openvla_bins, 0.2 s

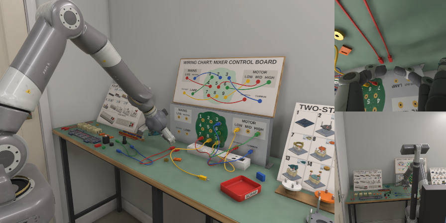R 6 138 1054, 44 74 51, -48 -29 83, 17, tips 0 -21 157, 30 125 157, 0 19 160, -30 124 157. Base. Camera 416, -1 -98 -22

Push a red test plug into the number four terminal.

128 133 129 128 128 128 28 128 128 128 128 128 128 128 128 128 128 128 128 128 128 128
